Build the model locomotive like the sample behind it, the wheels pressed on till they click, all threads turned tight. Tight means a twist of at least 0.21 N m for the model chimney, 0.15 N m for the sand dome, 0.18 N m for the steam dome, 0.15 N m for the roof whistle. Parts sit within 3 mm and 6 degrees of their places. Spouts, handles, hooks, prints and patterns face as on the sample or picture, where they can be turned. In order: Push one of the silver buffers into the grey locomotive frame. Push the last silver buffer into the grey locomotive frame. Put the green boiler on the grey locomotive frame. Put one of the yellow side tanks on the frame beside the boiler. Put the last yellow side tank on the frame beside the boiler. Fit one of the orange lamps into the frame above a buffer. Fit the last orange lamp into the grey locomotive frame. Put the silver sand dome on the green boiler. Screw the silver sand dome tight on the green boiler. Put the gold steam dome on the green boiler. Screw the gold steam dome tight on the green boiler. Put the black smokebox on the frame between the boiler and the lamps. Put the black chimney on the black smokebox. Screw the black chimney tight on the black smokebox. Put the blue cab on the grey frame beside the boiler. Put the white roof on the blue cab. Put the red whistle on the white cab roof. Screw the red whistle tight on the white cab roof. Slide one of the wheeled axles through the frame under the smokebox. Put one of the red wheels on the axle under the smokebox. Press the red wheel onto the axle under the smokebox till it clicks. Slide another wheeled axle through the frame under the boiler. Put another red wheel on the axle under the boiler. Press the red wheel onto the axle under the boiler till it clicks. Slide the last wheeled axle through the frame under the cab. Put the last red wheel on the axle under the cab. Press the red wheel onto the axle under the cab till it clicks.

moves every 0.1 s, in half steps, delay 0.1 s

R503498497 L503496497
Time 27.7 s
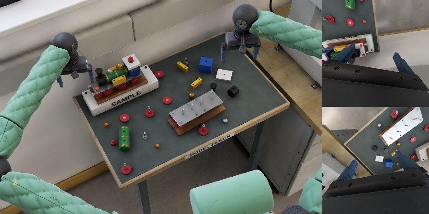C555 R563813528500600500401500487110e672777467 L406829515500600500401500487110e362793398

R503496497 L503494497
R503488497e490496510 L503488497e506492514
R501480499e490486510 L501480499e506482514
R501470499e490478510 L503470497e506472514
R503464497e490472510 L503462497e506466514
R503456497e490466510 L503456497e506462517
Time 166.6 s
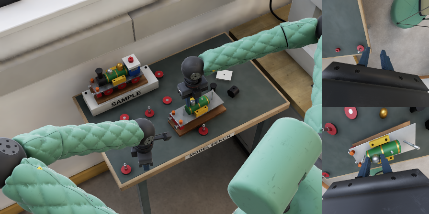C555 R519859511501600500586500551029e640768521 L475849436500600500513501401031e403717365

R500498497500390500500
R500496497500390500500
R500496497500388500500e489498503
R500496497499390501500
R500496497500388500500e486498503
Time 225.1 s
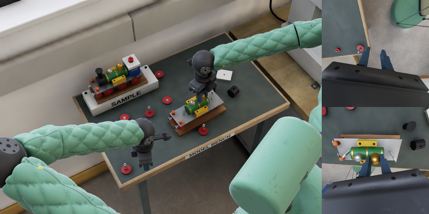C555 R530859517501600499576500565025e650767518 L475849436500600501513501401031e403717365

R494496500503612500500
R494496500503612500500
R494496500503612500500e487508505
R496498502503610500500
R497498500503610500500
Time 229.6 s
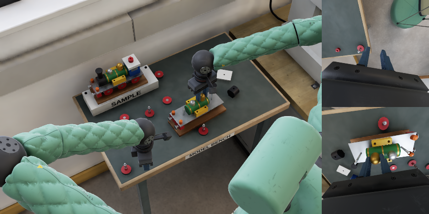C555 R529859518500600500414500449026e649764518 L475848436500600501513501401031e403716365

R498498493500558500500e485500505
R498498493500542500500
R496498493500538500500
R496498493500538500500
R496498493500542500500
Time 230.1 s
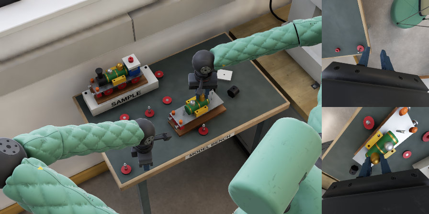C555 R529859518500600500400500501026e649764518 L475849436500600501513501401031e403717364

R496498493500568500500
R496498493500590500500e490504504
R496498493500580500500e483502506
R496498493500556500500e487504505
R494498494499542501500e487504505
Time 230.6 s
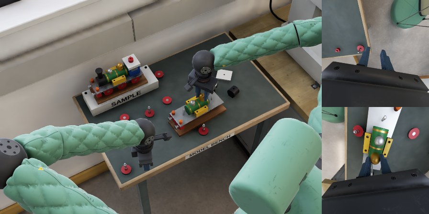C555 R530859518501600500418501557026e649765518 L475849436500600500513500401031e403717364

R494498494499538501500e487504505
R493498493499538501500e490502504
R493498493499542501500e490506504
R493498493500568503500e492510503
R493498496501594501500e490506504
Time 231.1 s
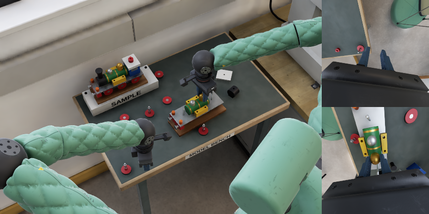C555 R530859518501600500444501583026e649765518 L475849436500600500513500401031e403718364

R493498496501608501500e490508504
R493498496501614501500e487508505
R491498497501614501500e490506504
R491498497503612503500e490510504
R493498499503616503500e493508502
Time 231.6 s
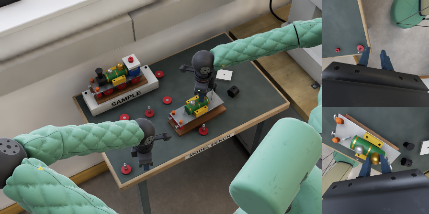C555 R530859517502600499533500594026e649766518 L475849436500600501513501401031e403717364

R493498499503612503500
R493498499503586500500
R494498500503556500500
R494498500501542501500
R494498500501538501500e489502506
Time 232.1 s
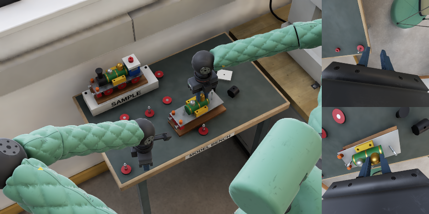C555 R529859517501600499592499540026e650768518 L475849436500600501513501401031e403717364

R494498500501538501500
R494498500503542500500
R496498502503568500500e489504506
R496498502503596500500
R496498502503610500500e490506504
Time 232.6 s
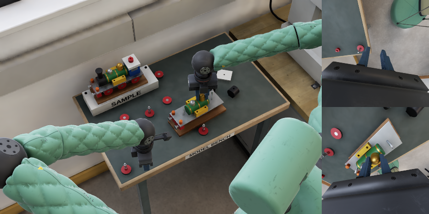C555 R529859517501600499600499499026e650768518 L475849436500600500513501401031e403717365

R497498500503608500500
R497498500503584500500
R497500500503558500500e486500506
R497502500503542500500
R499502499503534500510
